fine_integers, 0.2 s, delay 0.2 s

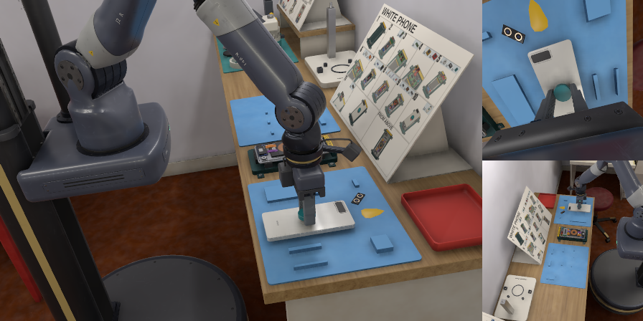R 445 -251 36, 1 0 -100, 1 -100 0, 31. Base. Camera 316 -914 593, 2 85 -53, 99 -10 -12
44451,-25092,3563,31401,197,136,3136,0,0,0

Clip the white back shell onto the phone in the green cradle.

44360,-24987,4703,31403,198,123,2359,3,-6,0
